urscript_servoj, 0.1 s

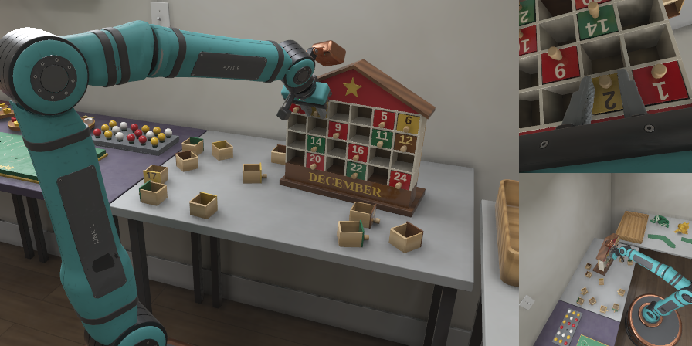R joints 18 -12 114 24 38 -35, 661 -136 240, 70 3 -71, -5 100 0, 30. Base. Camera -515 -685 671, 77 47 -43, 52 -85 1
servoj([0.3142, -0.2129, 1.9941, 0.4211, 0.6558, -0.6023])
rq_move(187)
set_base([0.000, 0.000, 0.0000])

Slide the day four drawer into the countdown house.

servoj([0.3226, -0.2313, 2.0080, 0.4266, 0.6633, -0.6114])
